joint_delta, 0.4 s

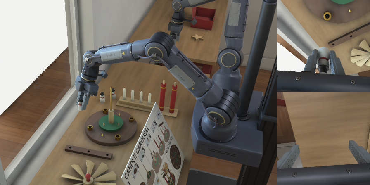R joints 9 4 -8 109 -21 63 -8, 360 -359 1013, 0 0 -100, 0 100 0, 110. L joints -15 55 -16 62 -28 60 74, 652 220 934, 18 28 -94, -83 56 1, 26. Torso joints 514. Base. Camera 98 1337 1873, 21 -79 -57, -96 -29 4

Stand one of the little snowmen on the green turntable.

L436551465433544606691475 B500500500
